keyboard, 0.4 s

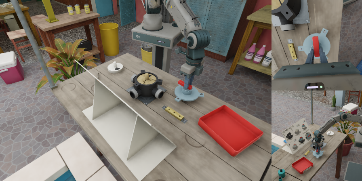R 237 492 618, 0 100 1, 74 0 68, 18. Camera 581, -2 65 76, 100 3 0

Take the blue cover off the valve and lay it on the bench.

> d1 f27 x18
